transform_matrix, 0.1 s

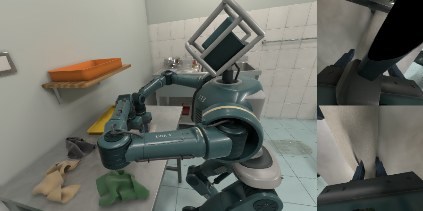R 446 -48 837, 1 1 -100, 100 -2 1, 28. L 449 68 875, 0 0 -100, -100 1 0, 88. Base. Camera 121 606 1330, 28 -86 -42, -96 -26 -10
right matrix: 0.016 1.000 0.010 0.446 1.000 -0.016 0.008 -0.048 0.008 0.010 -1.000 0.837; gripper: 0.028
left matrix: -0.008 -1.000 0.000 0.449 -1.000 0.008 -0.001 0.068 0.001 0.000 -1.000 0.875; gripper: 0.088
base: 0.000 0.000 0.000

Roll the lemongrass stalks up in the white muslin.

right matrix: 0.016 1.000 0.010 0.446 1.000 -0.016 0.008 -0.048 0.009 0.010 -1.000 0.837; gripper: 0.027
left matrix: -0.008 -1.000 0.000 0.449 -1.000 0.008 0.000 0.068 0.000 0.000 -1.000 0.875
